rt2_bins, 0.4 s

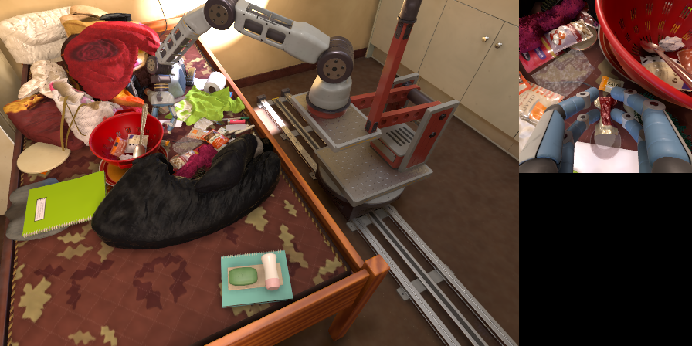R 937 -264 648, 21 54 -81, 96 -26 7, 16, tips 19 -16 147, 18 16 147, -18 15 147, -18 -16 147. Base. Camera 974 846 1504, -26 -62 -74, -92 40 -1

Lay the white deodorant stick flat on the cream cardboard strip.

0 127 128 124 128 128 128 222 128 128 128 128 128 128 128 128 128 128 128 128 128 128 128
